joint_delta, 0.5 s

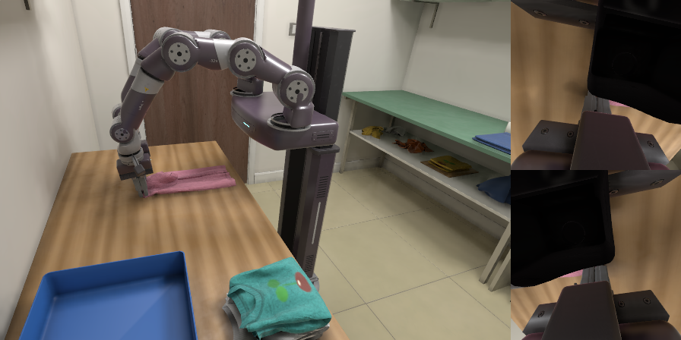R joints -15 62 14 72 11 39 -84, 490 -50 797, -14 8 -99, 99 1 -14, 5. L joints -14 62 12 74 10 38 -84, 492 52 796, -13 -8 -99, -99 0 13, 5. Torso joints 725. Base. Camera 484 964 1326, -34 -82 -45, -93 36 5

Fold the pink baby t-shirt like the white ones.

R499498502504501497499501 L499497503505501496499501 B500500500
